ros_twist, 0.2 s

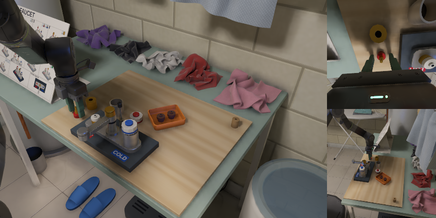R 477 426 36, 0 0 -100, 6 -100 0, 43. Base. Camera 119 -284 619, 59 52 -61, 66 -75 1

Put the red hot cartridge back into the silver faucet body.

twist: {linear: {x: -0.001, y: 0.000, z: -0.032}, angular: {x: 0.00, y: 0.00, z: 0.00}}
gripper: {position: 0.043}
cmd_vel: {linear: {x: 0.000, y: 0.000}, angular: {z: 0.00}}
